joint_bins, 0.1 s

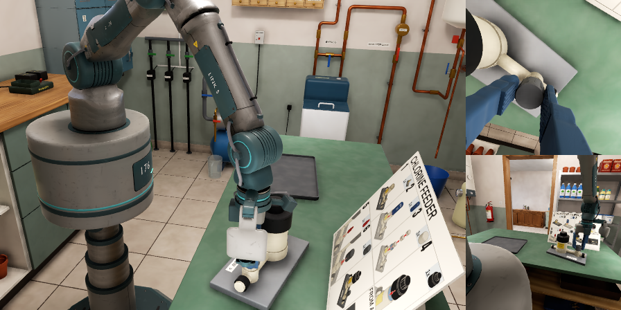R joints 36 53 90 1 36 143, 527 -357 877, 1 0 -100, 2 -100 0, 37. Torso joints 262. Camera 576 -982 1386, -13 91 -40, 99 16 3

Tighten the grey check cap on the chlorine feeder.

128 128 129 126 127 150 87 128
